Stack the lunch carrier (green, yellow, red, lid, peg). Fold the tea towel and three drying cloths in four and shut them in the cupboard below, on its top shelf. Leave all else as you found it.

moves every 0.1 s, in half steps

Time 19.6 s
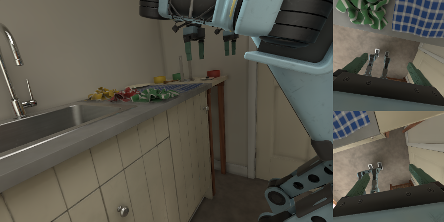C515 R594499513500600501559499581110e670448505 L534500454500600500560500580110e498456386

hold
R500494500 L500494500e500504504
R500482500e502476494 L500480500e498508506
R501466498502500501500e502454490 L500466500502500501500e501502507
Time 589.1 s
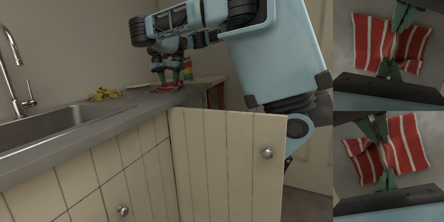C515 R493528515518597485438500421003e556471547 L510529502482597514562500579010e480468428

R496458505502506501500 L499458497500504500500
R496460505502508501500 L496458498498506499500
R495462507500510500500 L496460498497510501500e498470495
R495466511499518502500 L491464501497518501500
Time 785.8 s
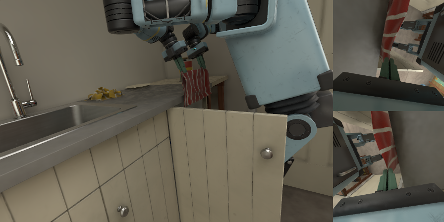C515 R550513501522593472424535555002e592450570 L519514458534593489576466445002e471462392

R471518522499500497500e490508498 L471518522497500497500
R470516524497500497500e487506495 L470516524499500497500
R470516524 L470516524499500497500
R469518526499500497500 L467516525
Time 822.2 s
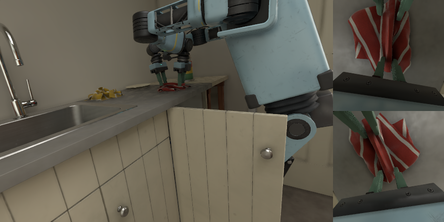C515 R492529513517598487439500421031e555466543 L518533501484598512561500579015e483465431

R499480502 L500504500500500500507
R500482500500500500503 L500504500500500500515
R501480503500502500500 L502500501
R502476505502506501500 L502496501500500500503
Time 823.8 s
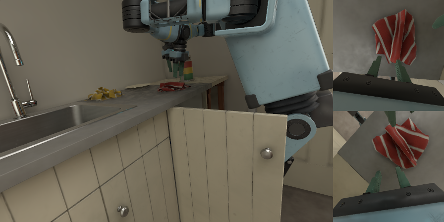C515 R512512525506599490412500452041e578453564 L513519488485598514566500575040e477457418

R551498513500516500500 L485484459500504500500
R543500512500514500500 L487486464498504499500e488486462
R529500508503510499500 L491492476
R517500505 L495496487500502500500
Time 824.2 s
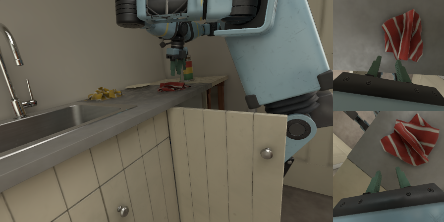C515 R522512527504599491408501462041e587453568 L511516481485598514568500573040e475454410

hold
hold
L500500500
R500500500
hold
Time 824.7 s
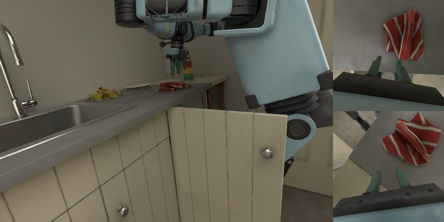C515 R522512528505599491408501462041e588453569 L510516480485598514568500573040e474454409

R502502496 L499500497
R502506490499498502500 L495500496500498500500
R507512479501492503500 L491500490498496499500
R509518469504488502500 L490500483498496499500
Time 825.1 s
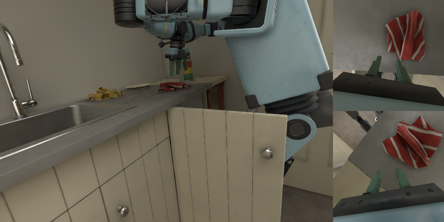C515 R523514524504600492409500458041e587453569 L509516479486598513567500574040e474454408

R510522461506484502500 L488500477498496499500
R512524457507482503500e481496490 L484500476499494497500
R513526455507482503500 L484500476499494497500
R513524455505484504500 L484500476498494499500
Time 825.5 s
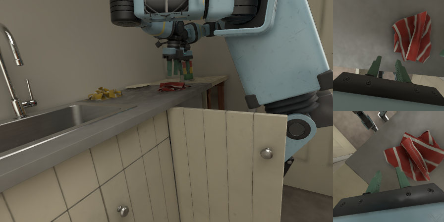C515 R526519515502600497415501447041e583453566 L506516473486598512564500577040e473454402

R512526457503484503500 L486502477498494499500
R510526461504486502500 L485502478498494499500
R505528467504490502500 L485504478498492499500
R502528475 L485504478500490500500
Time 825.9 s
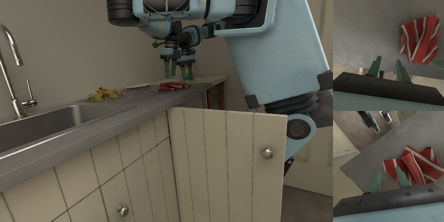C515 R528525507501600500420501440041e578456564 L503516468486599510559500580040e472455397

R500526480 L487504484500490500500
R498526484 L488504486500492500500
R498526490 L493504491500494500500
R500526496 L496502494500496500500
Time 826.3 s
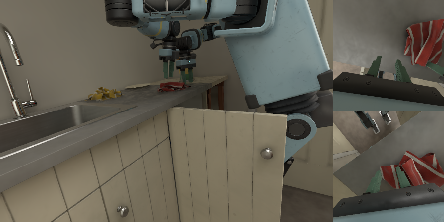C515 R527531504501600500420501440041e575459562 L501517466486599509555500584040e472456393

R500522500
R500518500
R500514500
R500508500
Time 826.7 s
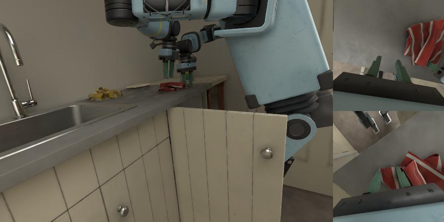C515 R527534504501600500420501440041e575462562 L501517466486599509555500584040e472456393

hold
R500500500
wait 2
R500502500
R500504500
R500506500
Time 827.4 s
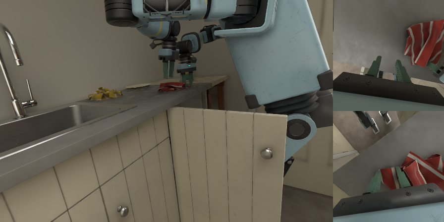C515 R527535504501600500420501440041e575462562 L501517466486599509555500584040e472456393

R500508500
R500508500
R500506500
R500506500500498500490
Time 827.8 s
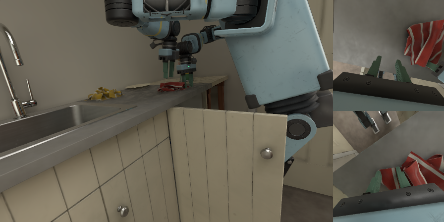C515 R527536504500600500420500440039e575463562 L501517466486599509555500584040e472456393

R500506500500498500490
hold
R502506501501500498504
R502506501501500498497
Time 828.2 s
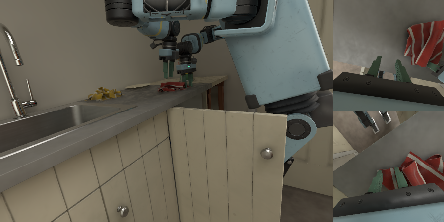C515 R527536504500600500421500439034e575463562 L501517466486599509555500584040e472456393

hold
hold
hold
R502508501501500498493
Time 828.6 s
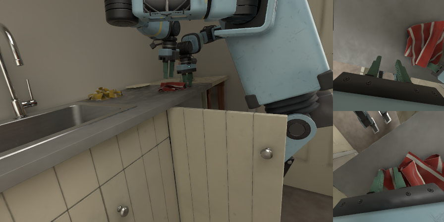C515 R527536504500600500421500439022e574463562 L501517466486599509555500584040e472456393

hold
R504506502
hold
R502506501501500498494
hold
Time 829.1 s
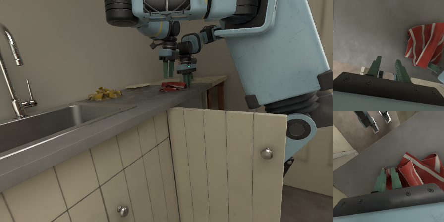C515 R527536504500600500421500439015e574463562 L501517466486599509555500584040e472456393

hold
hold
R502508501499500497495
hold
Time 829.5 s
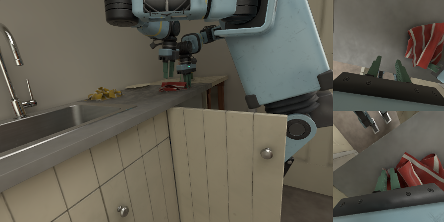C515 R527536504500600500421500439011e574463562 L501517466486599509555500584040e472456393

R504506502
hold
R502506501501500498496
hold
R502508501500500500503
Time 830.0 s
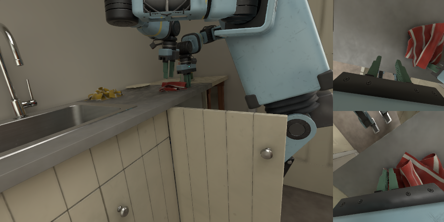C515 R527536504501600500421501439005e574463562 L501517466486599509555500584040e472456393

hold
R502506501501500498495
hold
hold
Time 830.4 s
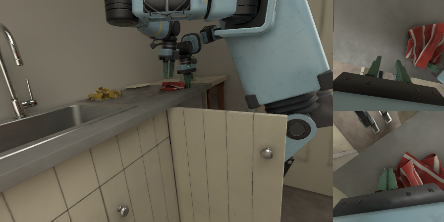C515 R527536504501600501421501439002e574463562 L501517466486599509555500584040e472456393

hold
hold
R499508502
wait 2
R500502500
R502502501
R502496501
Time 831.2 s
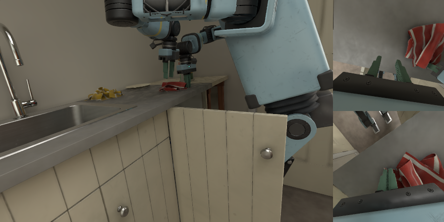C515 R527536504501600501421501439002e574463562 L501517466486599509555500584040e472456393

R502488501
R502480501499502502500
R502478501
R502480501
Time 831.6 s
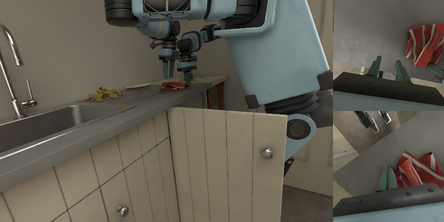C515 R528532504500600500420500440002e575461562 L501517466486599509555500584040e472456393

R502482501
R502486501
hold
R500498500
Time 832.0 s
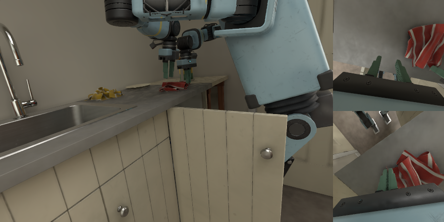C515 R528530504500600500420500440002e576460563 L501517466486599509555500584040e472456393

hold
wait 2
R502498501
R501492503 L501502503500498500500
R505482504497498501500 L504502506500496500500
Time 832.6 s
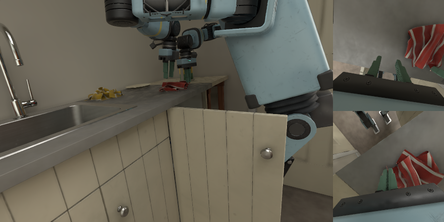C515 R528528505500600500420500440002e576459563 L501517466485599509554500584040e472456393

R507474505497496503500 L507502509500494500500
R508468506497496503500 L509502510500492500500
R510464507497496503500 L510504513500492500500
R510462507498496504500 L510504513500492500500
